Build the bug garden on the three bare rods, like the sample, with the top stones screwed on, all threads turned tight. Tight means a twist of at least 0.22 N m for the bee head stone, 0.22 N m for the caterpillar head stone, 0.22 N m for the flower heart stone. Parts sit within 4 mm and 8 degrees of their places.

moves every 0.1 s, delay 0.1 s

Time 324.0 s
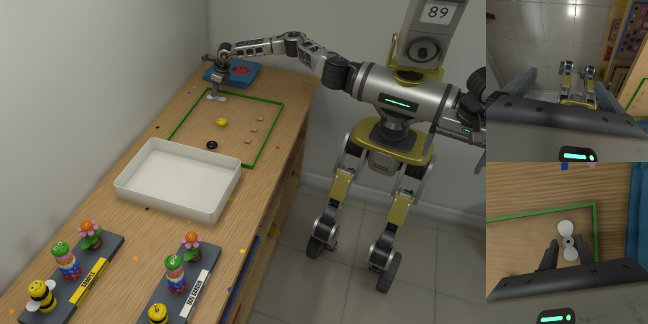C543 R470758637475597507527500596033e553689619 L626668431500600500415500552110e696626443

R500512500
R500507500
R500503500
R500501500
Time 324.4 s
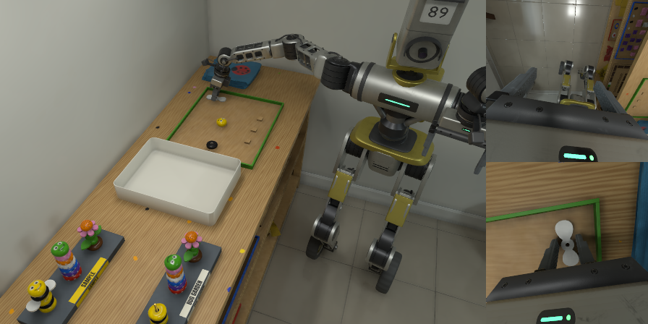C543 R471763637476597507528500596033e552691618 L626668431500600500415500552110e696626443

hold
R500500500500500500492
hold
R500500500500500500492
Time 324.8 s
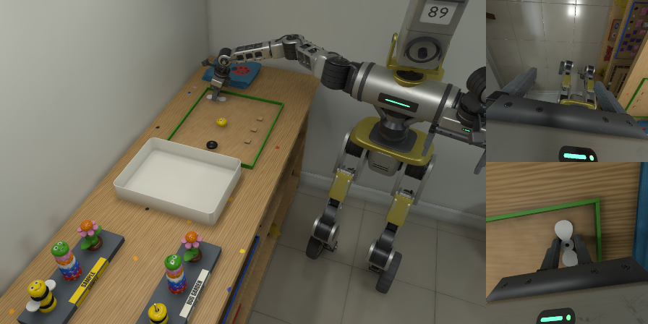C543 R471763637475597507528500596025e552691618 L626668431500600500415500552110e696626443

R500500500500500500492
hold
R500500500500500500492
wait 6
R501492500
R501484497
R502479483500496500500
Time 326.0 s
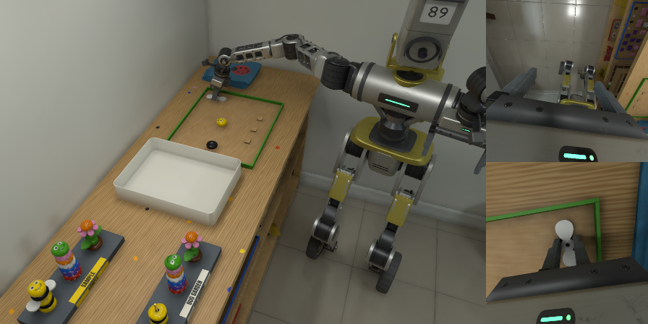C543 R471762637475597507528500596024e552690618 L626668431500600500415500552110e696626443

R502478467500492500500e511490505
R503481455500489500500e509492504
R504485448500488500500e506492503
R504488446500488500500e503491502
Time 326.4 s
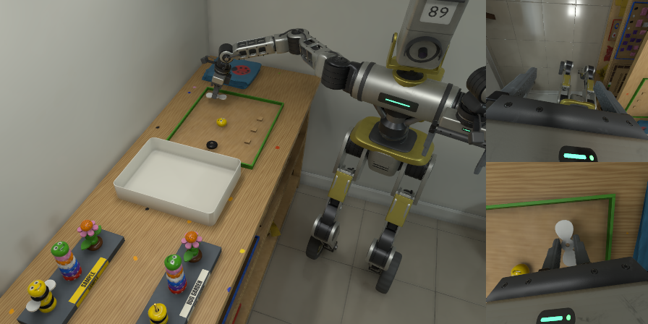C543 R472753624474597505518499598024e556685620 L626668431500600500415500552110e696626443

R504488445499487500500e498494500
R504488445499487499500e496494499
R505489445499487500500e491496497
R505489445500487500500e488496496
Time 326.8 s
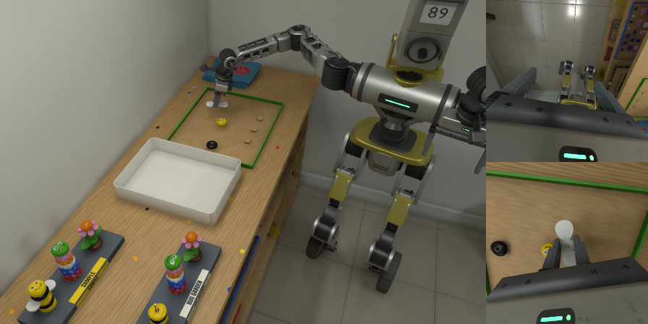C543 R474747600474597500499499600024e556682620 L626668431500600500415500552110e696626443

R505488445500487500500e486498495
R506489446500488499500
R506489446499488500500
R507490446499487500500
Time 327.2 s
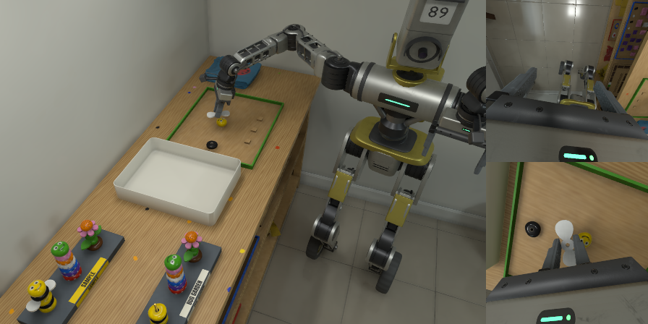C543 R476742576474597496480499598024e550681618 L626668431500600500415500552110e696626443

R506489445500487500500e475501487
R507489445500487499500
R507488446500487500500
R507488446500487500500
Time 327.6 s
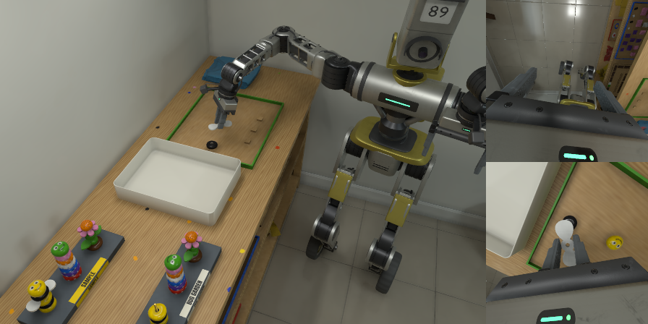C543 R479737552476597490461499592024e539680612 L626668431500600500415500552110e696626443

R508489446499487500500
R508489446499488500500
R508489446500487500500
R509488446500487500500
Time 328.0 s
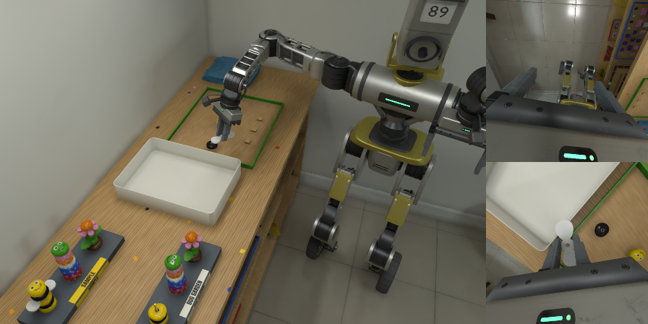C543 R483732528478597486444500583024e525679601 L626668431500600500415500552110e696626443

R509488446500487500500
R509488446500487500500
R509489446499487500500
R509489447499487500500
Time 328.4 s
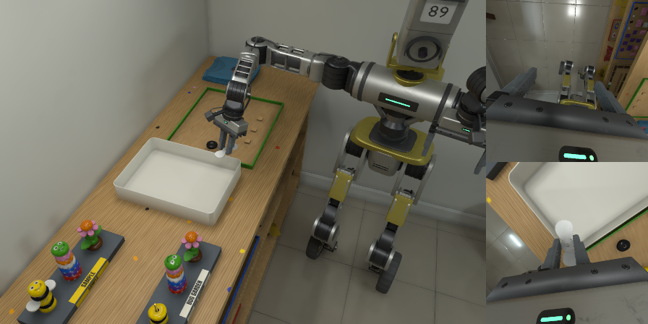C543 R487727504482597482428499570024e513678584 L626668431500600500415500552110e696626443

R510489446500487500500
R510489446500487500500e488494451
R510489447500487500500e492492454
R510489449499488500500
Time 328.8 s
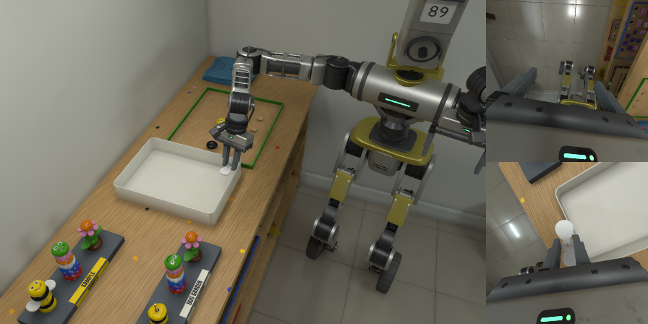C543 R491722480486597479416500554024e506676563 L626668431500600500415500552110e696626443

R510490453499489500500
R507493465499491500500
R504496478500494501500
R502498490
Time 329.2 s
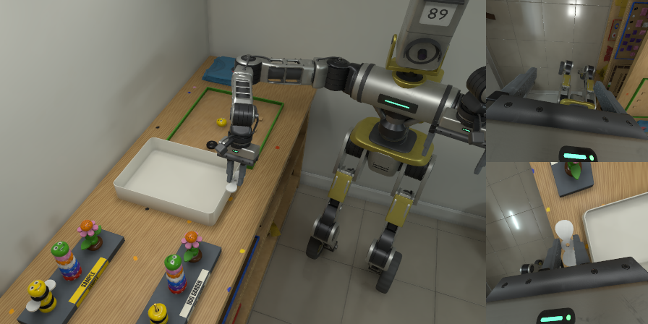C543 R495718461490597476408500539024e505674545 L626668431500600500415500552110e696627443

hold
hold
hold
hold
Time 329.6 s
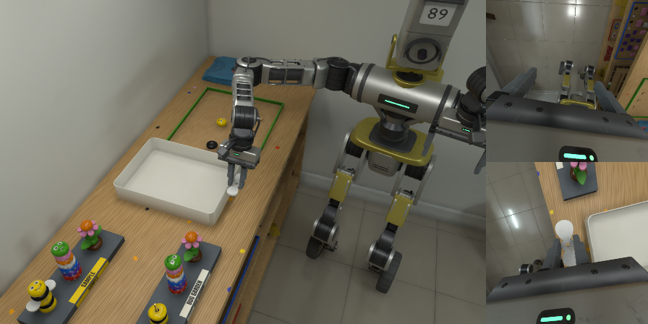C543 R495718458490597476407499537024e505673543 L626668431500600500415500552110e696627443

B502500500
B508500500
B518500501
B528500501
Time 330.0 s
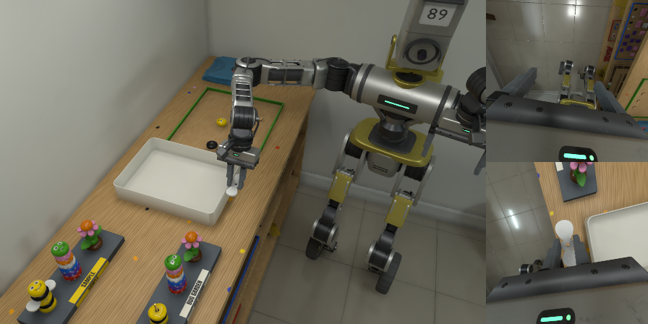C543 R494717457490597476407499538024e504673542 L625668429500600500415500552110e695627442

B536500501
B544500501
B551500502
B557500502
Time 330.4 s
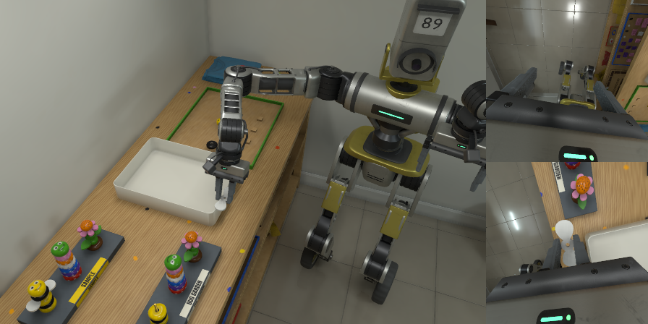C543 R486718441490597476407499537024e497673528 L616668415500600500414500552110e687627429

B562500502
B565500502
B567500502
B568500502
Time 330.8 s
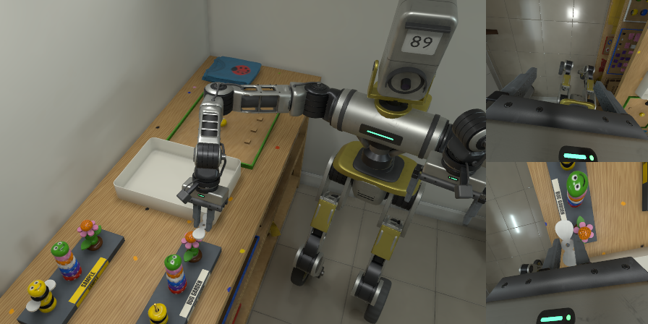C543 R472718417490597476407499537024e483673505 L602668390500600500414500551110e674627407

B568500502
B566500502
B563500502
B558500502
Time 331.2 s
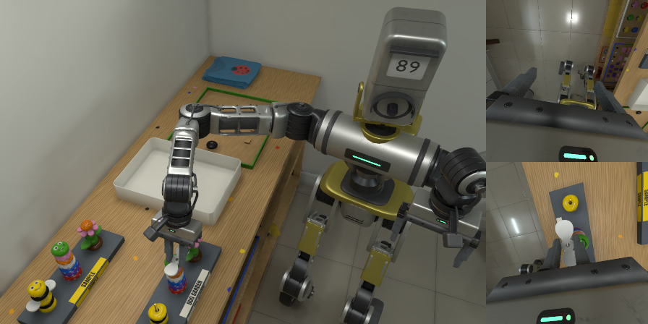C543 R457718390490597476407499536024e467673478 L588668365500600500414500551110e659627381

B553500501
B546500501
B539501501
B530501501
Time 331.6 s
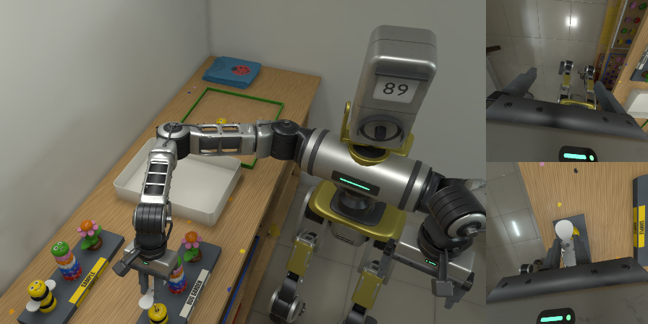C543 R446718370490597476407499536024e455673457 L577668345500600500414500550110e647627361

B521500501
B512499501
B504500498
B500500487
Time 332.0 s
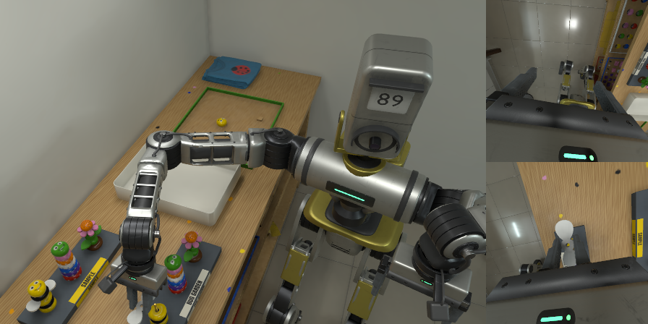C543 R442718363490597476406499535024e450673448 L573668338500600500414500550110e643627353

B499500472
B500500456
R498501501 L498500500 B501500444
R499500501 B501500436
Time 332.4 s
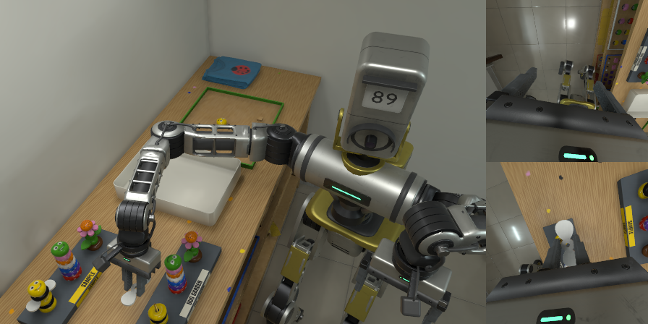C543 R435718377488597477411499545024e451673458 L563668340500600500419500559110e636627348

B500500433
B500500434
B500500440
B500500449
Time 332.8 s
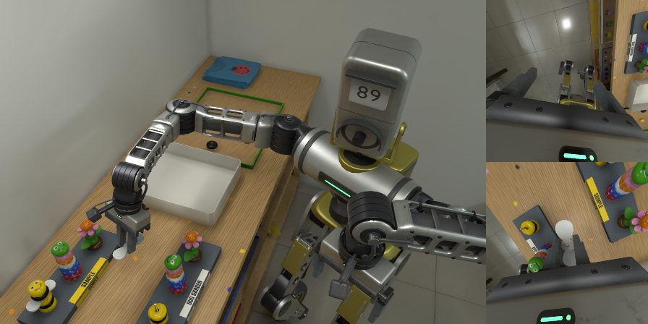C543 R425718408484597480421499562024e457673483 L543668345500600500432500574110e616627338

B500500462
B500500478
R500500499
R501500498 L501500499
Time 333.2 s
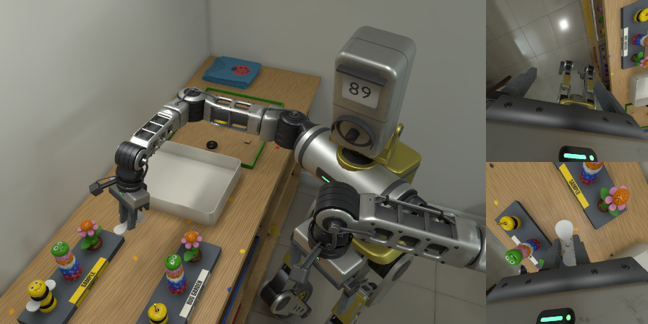C543 R423718423482597482428500569024e464673498 L534668349500600500440500580110e603627334

hold
R500500500
hold
hold
hold
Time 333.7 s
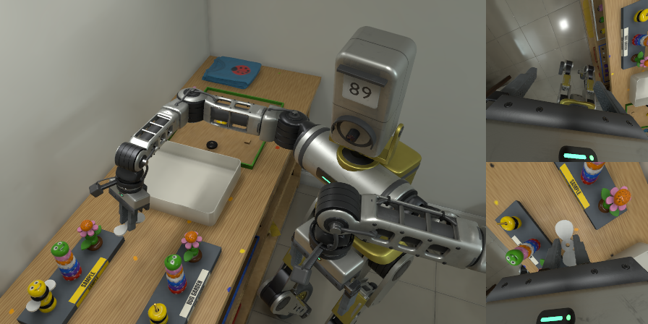C543 R423718422482597482428499569024e463673497 L534668348500600500440500580110e604627334

R504500495500499500500
R509500488500497499500
R516501477500494499500
R521501467500491500500
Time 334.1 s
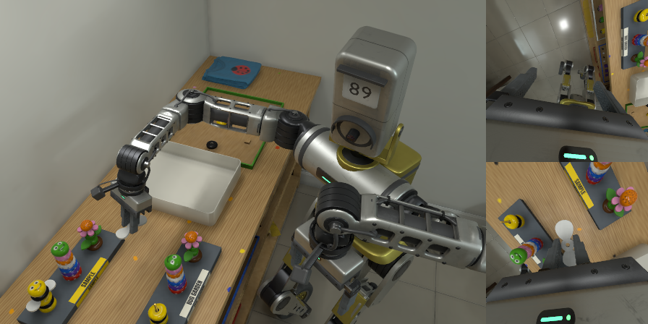C543 R426718418483597481425500567024e463673496 L534668349500600500440500580110e604627334

R526502461499490500500
R528502459499489500500
R529501459500489500500
R529501458500489500500
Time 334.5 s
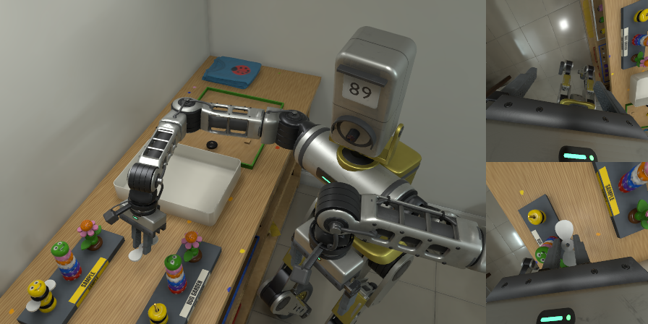C543 R437719401486597478416500554024e461673485 L534668349500600500440500580110e604627334

R529503458500489500500
R528506460500489500500e502497466
R523516467499491500500e502502473
R517525476499494500500e501511480
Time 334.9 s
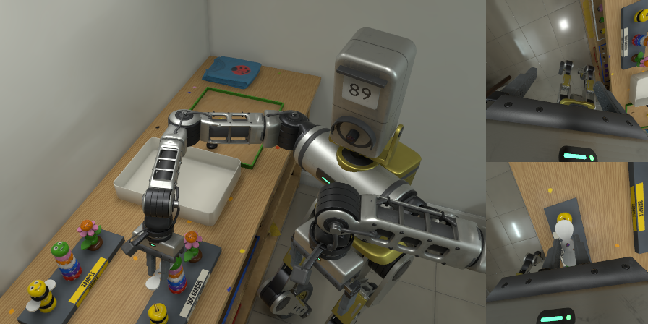C543 R450721383490597477408500539024e461673470 L534668348500600500440500580110e604627334

R509527487500497500500 Le500499499
R503523496500499500500
R500515500e500505501
R499506500
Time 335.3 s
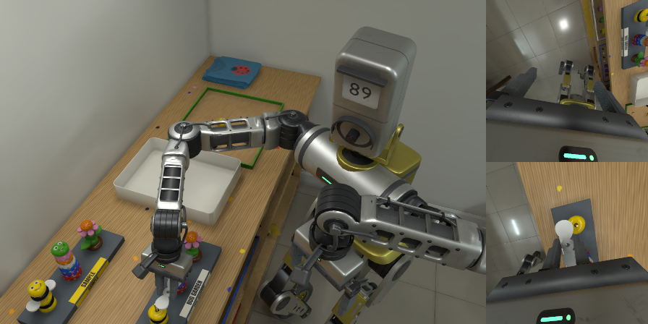C543 R453732379491597476407500536024e461678464 L534668348500600500440500580110e604627334

R500502500
R500501500
hold
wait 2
R495501498
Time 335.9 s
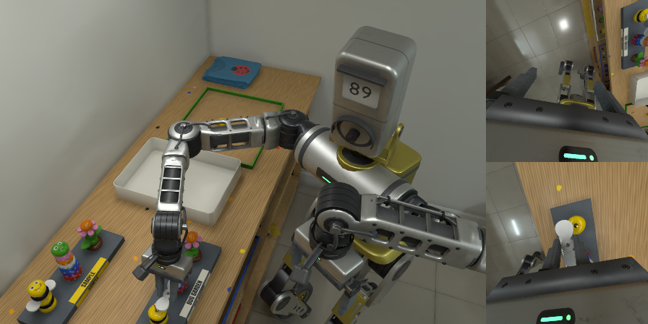C543 R453733379491597476407500536024e461678464 L534668349500600500440500580110e604627334

R490501495
R486502492
R484503491
R486504493
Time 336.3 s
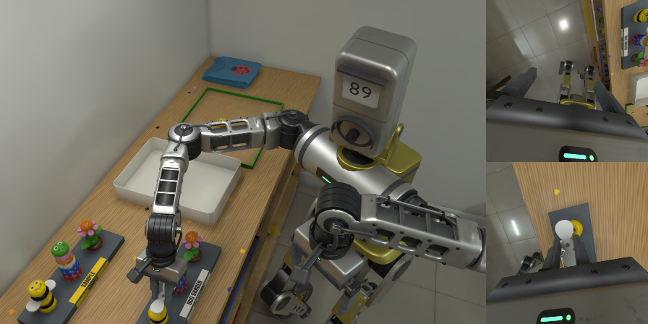C543 R450733377491597476407500536024e462679461 L534668348500600500440500580110e604627334

R491505495
R495505498
R498504499
R500504499
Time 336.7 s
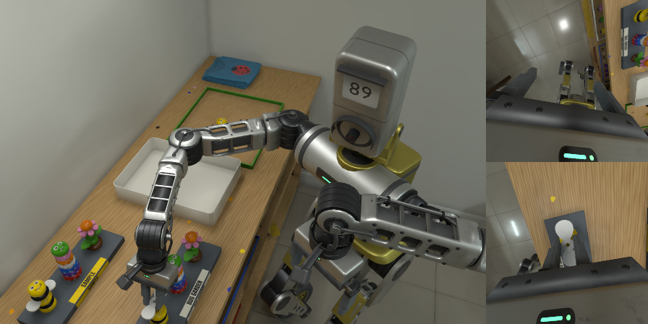C543 R445735374491597476407500536024e462680459 L534668348500600500440500580110e604627334

R500505500
R500505500
R500506500
R500510500
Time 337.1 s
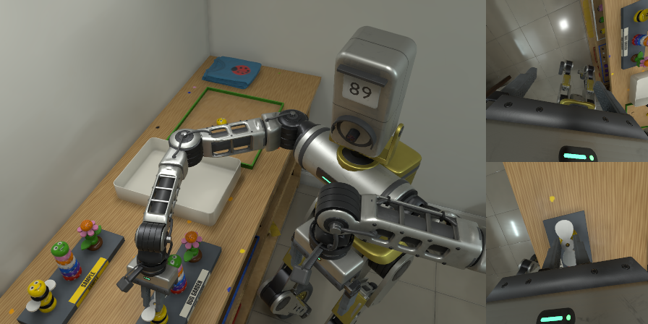C543 R445737374491597476407500536024e462681458 L534668348500600500440500580110e604627334

R500514500
R500514500
R500512500
R500508500
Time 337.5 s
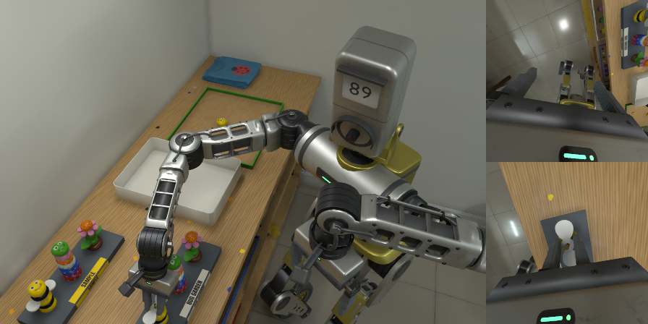C543 R445742374491597476407500536024e463683458 L534668348500600500440500580110e604627334

hold
R500500500
hold
hold
R500500500500500500510
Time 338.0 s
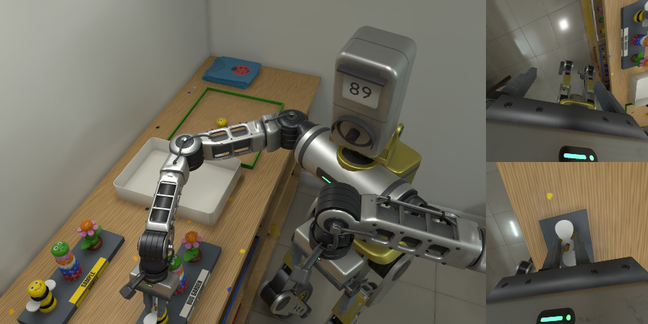C543 R445745374491597476407500536024e463684458 L534668348500600500440500580110e604627334

R500500500500500500509
hold
hold
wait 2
R500493501
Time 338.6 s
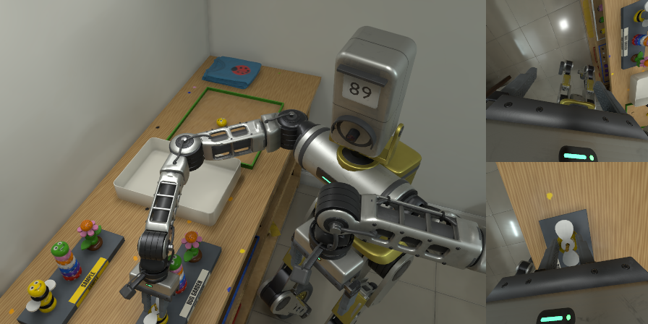C543 R445745374491597476407500536033e463684458 L534668348500600500440500580110e604627334

R499483501
R498470505
R496462513499501500520
R491462526499502501500
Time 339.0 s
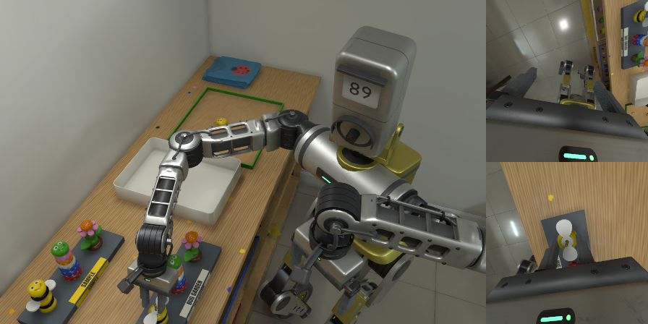C543 R445737375491597476407500536033e462681459 L534668348500600500440500580110e604627334

R487468537499503501500
R485474544498504500500
R486480547498504500500
R488490549499504501500
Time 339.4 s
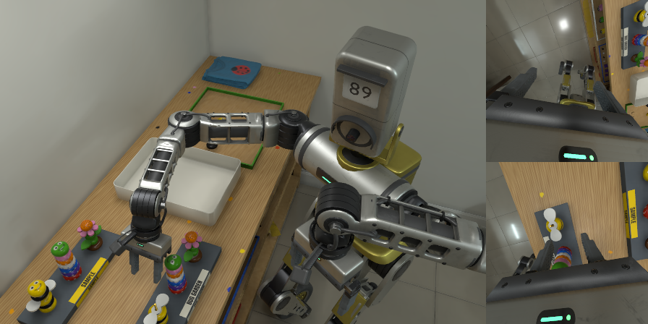C543 R439723390489596474408500540053e460675475 L534668348500600500440500580110e604627334

R490499551499504501500
R491505552498504500500
R492508553498504500500
R494508552499504501500
